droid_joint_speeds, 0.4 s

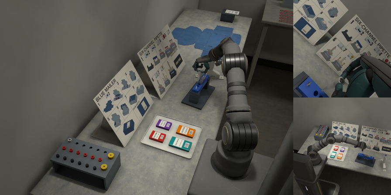R joints 64 48 -16 64 54 64 -91, 319 -492 185, 3 0 -100, 100 -9 3, 4, tips 15 27 90, 15 49 92, 5 38 53. Torso joints 572. Base. Camera 104 736 991, 30 -72 -63, -92 -40 2

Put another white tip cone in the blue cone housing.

[0.03, 0.07, 0.01, -0.09, 0.00, 0.02, 0.00, 1.00, 0.000, 0.000, 0.000, 0.000, 0.000, 0.000, 0.000, 0.000, 0.000, 0.000, 0.000, 0.000, 0.000]
